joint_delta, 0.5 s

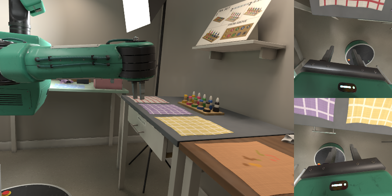R joints 96 30 -84 107 91 -102 59, 548 -100 897, 10 -11 -99, 29 -95 13, 46. L joints 100 69 -84 113 100 -103 39, 500 375 920, 0 0 -100, -10 -99 0, 59. Torso joints 453. Base. Camera 281 -927 1040, 35 92 -17, 94 -34 8

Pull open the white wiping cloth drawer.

R501470465547444511388500 B500500500
